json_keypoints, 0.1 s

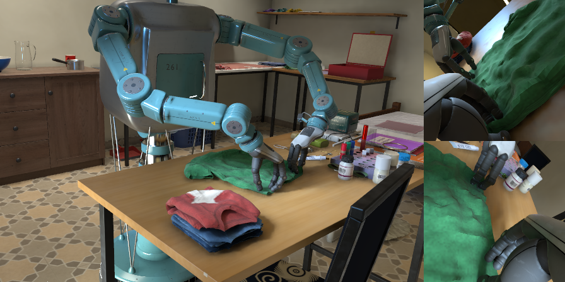R 582 -32 16, 0 0 -100, 42 91 0, 20, tips 15 29 124, 21 64 125, 3 64 125. L 538 168 14, 1 -7 -100, -13 99 -7, 19, tips 16 -33 122, 21 -66 124, 4 -69 124. Base. Camera 1246 -840 440, -71 64 -28, 66 75 4
{"right": {"points": [581.8, -31.9, 136.2, 573.4, -49.7, 16.2, 590.1, -13.6, 16.3], "thumb": [14.6, 29.4, 124.3], "index": [21.1, 64.0, 125.4], "middle": [3.5, 64.2, 125.4]}, "left": {"points": [537.1, 176.9, 133.7, 535.5, 187.2, 12.6, 540.7, 148.8, 15.4], "thumb": [15.7, -33.5, 122.1], "index": [21.1, -65.9, 124.0], "middle": [4.1, -68.8, 124.5]}, "base": [0.0, 0.0, 0.000]}

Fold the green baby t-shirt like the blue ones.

{"right": {"points": [581.9, -31.9, 134.3, 572.9, -51.0, 14.3, 590.5, -12.9, 14.3], "thumb": [14.6, 28.4, 124.3], "index": [21.1, 64.2, 124.8], "middle": [3.2, 66.1, 126.3]}, "left": {"points": [537.3, 177.0, 133.3, 535.3, 189.6, 12.0, 541.1, 146.8, 15.2], "thumb": [15.4, -32.3, 123.4], "index": [21.1, -66.6, 124.9], "middle": [4.1, -69.5, 125.2]}}
